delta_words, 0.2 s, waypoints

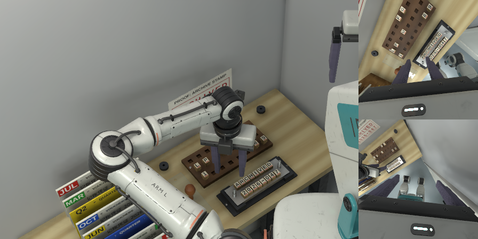R 322 961 902, 0 100 0, 100 0 -10, 128. L 22 1272 893, 1 100 0, 97 -1 -23, 52. Camera 2149, -7 76 64, 100 9 0

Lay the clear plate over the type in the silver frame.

R right 0 tipaway 0 L left 60 up 2 near 13 ccw 23 tipleft 1
